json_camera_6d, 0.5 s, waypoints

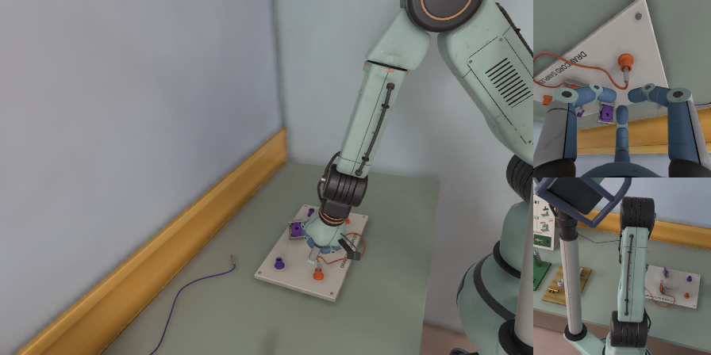R 124 186 856, -12 68 72, -99 -5 -12, 19, tips 0 -17 133, 15 9 133, -15 9 132. Base. Camera 1460, -10 -88 -47
{"arm": {"position": [0.124, 0.186, 0.856], "rotation": [0.050, 0.730, -0.681, -0.991, -0.046, -0.122], "gripper": 0.019, "thumb": [0.000, -0.017, 0.133], "index": [0.015, 0.009, 0.133], "middle": [-0.015, 0.009, 0.132]}, "base": [0.000, 0.000, 0.000]}

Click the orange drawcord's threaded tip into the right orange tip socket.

{"arm": {"position": [0.171, 0.107, 0.980], "rotation": [-0.126, 0.522, -0.844, -0.990, -0.017, 0.137], "gripper": 0.019, "thumb": [0.000, -0.018, 0.133], "index": [0.016, 0.009, 0.133], "middle": [-0.016, 0.010, 0.133]}, "base": [0.000, 0.000, 0.000]}
